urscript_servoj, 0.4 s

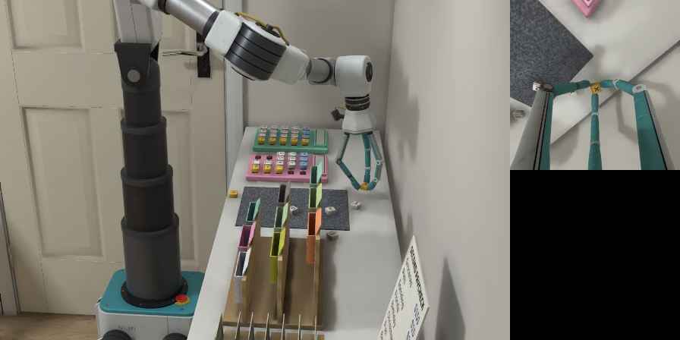R joints 66 32 -100 94 58 -70 57, 588 -117 41, 14 -4 -99, 96 25 12, 22, tips 0 -18 200, 15 9 199, -15 9 199. Torso joints 487. Base. Camera 465 -1842 853, -8 91 -41, 100 9 0
servoj([1.1560, 0.5551, -1.7368, 1.6437, 1.0146, -1.2177, 0.9954])
rq_move(222)
set_thumb([0.000, -0.018, 0.200])
set_index([0.015, 0.009, 0.199])
set_middle([-0.015, 0.009, 0.199])
set_torso([0.487])
set_base([0.000, 0.000, 0.0000])

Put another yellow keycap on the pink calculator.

servoj([1.0747, 0.5234, -1.6728, 1.9248, 0.9412, -1.4966, 1.8095])
rq_move(244)
set_thumb([0.000, -0.015, 0.199])
set_index([0.011, 0.007, 0.198])
set_middle([-0.012, 0.006, 0.198])
set_base([0.000, 0.000, -0.0001])
